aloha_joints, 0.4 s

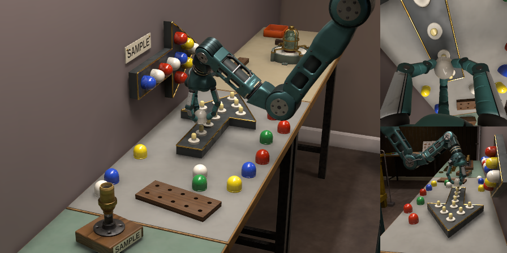R joints 5 23 103 -28 -96 -143, 520 -87 103, 0 1 -100, -62 79 1, 34, tips 0 -25 152, 23 13 152, -21 12 152. Torso joints 694. Base. Camera -32 1691 887, 29 -87 -41, -95 -31 0
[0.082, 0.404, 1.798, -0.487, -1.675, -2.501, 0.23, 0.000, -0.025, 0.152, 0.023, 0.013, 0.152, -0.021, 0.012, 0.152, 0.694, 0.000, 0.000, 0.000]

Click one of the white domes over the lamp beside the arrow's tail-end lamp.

[0.089, 0.394, 1.781, -0.501, -1.650, -2.479, 0.13, 0.000, 0.006, 0.134, -0.016, -0.009, 0.122, 0.016, -0.010, 0.122, 0.694, 0.000, 0.000, 0.000]
